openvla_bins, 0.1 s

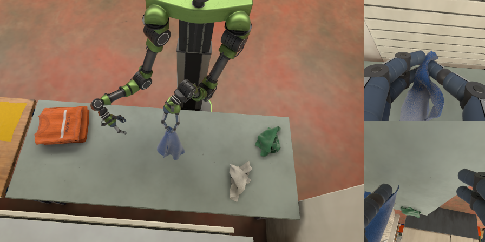R -396 38 1724, 56 37 74, -21 -80 56, 80, tips 0 -49 146, 12 48 147, -12 48 147. L -60 46 1334, -8 99 8, -100 -8 2, 0, tips 0 9 144, 12 -7 147, -12 -7 147. Base. Camera 2599, 2 -40 -91

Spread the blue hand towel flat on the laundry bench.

128 128 128 128 128 128 163 128 128 128 128 128 128 128 128 128 128 128 128 128 128 128 0 128 128 128 128 128 128 128 128 128 128 128 128
